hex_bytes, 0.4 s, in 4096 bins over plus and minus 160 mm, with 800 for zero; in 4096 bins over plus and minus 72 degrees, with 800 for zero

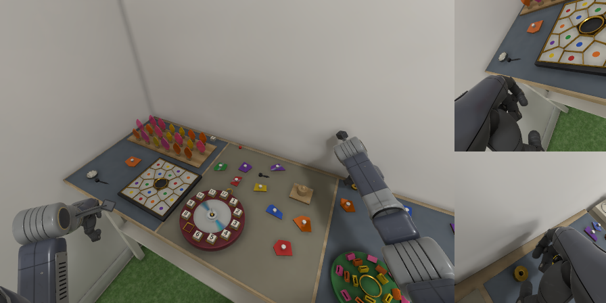R 456 605 495, 3 99 14, 100 -3 2, 23, tips 16 21 106, 17 73 107, 6 43 74, -10 40 66, -21 39 59. L -384 574 326, 0 100 0, 38 0 -93, 25, tips 16 -19 106, 16 -75 107, 6 -44 74, -10 -40 66, -21 -39 60. Base. Camera 1413, -1 66 75, 100 2 0

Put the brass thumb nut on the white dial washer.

7F47FD80D800800800C36800800800800800800800800800800800800800800800800800800800800800BC0800800800800800800800800800800800800800800800800800800
